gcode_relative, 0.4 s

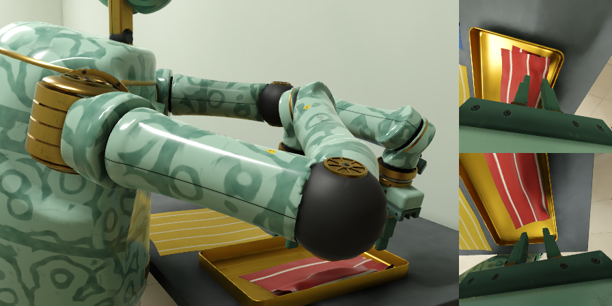R 390 -75 116, -8 18 -98, 41 -89 -20, 29. L 573 10 75, -9 21 -97, 42 -88 -23, 22. Base. Camera 244 -825 400, 7 98 -20, 100 -6 3

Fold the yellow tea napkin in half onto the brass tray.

T2 G91 G1 X-2.4 Y5.4 Z23.5 A-4.6 B-2.3 C0.0 S22.0
